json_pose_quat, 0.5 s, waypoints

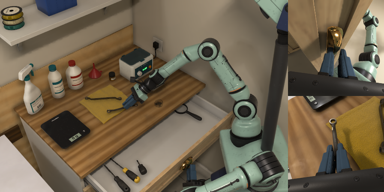R 516 -287 187, 72 25 -65, 33 -94 0, 10. L 187 -20 18, 0 -88 48, -43 43 79, 15. Camera 414 917 1329, 0 -75 -67, -100 0 0
{"right": {"position": [0.516, -0.287, 0.187], "rotation": [0.071, -0.895, -0.150, -0.413], "gripper": 0.010}, "left": {"position": [0.187, -0.020, 0.018], "rotation": [0.839, 0.496, -0.113, 0.192], "gripper": 0.015}}

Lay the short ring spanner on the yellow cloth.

{"right": {"position": [0.586, -0.349, 0.153], "rotation": [0.020, -0.906, -0.039, -0.421], "gripper": 0.000}, "left": {"position": [0.187, -0.021, 0.020], "rotation": [0.837, 0.497, -0.114, 0.197], "gripper": 0.000}}
